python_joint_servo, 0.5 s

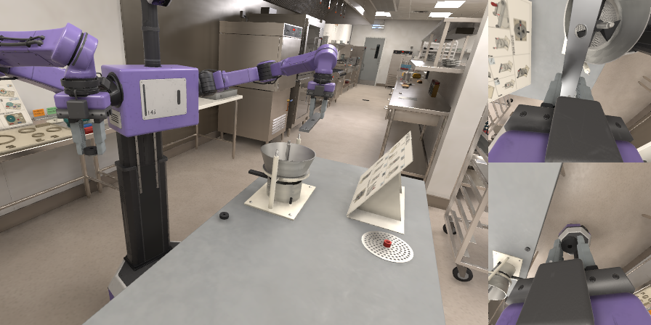R joints 157 65 34 101 77 114 -157, 462 -392 329, 1 1 -100, -61 -80 -1, 31. L joints 113 54 81 70 53 129 81, 569 399 331, 1 0 -100, -93 -36 0, 31. Torso joints 791. Base. Camera 1122 -591 567, -63 68 -38, 71 70 6
right.servo_j([2.739, 1.131, 0.590, 1.757, 1.342, 1.992, -2.735])
right.gripper.move(0.031)
left.servo_j([1.970, 0.945, 1.406, 1.229, 0.929, 2.253, 1.412])
left.gripper.move(0.031)
torso.move(0.791)
base.move(0.000, 0.000, 0.000)

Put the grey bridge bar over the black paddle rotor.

right.servo_j([2.722, 1.113, 0.596, 1.745, 1.349, 1.985, -2.733])
right.gripper.move(0.020)
left.servo_j([1.964, 0.936, 1.409, 1.208, 0.935, 2.248, 1.404])
left.gripper.move(0.000)
base.move(-0.078, 0.003, -0.090)
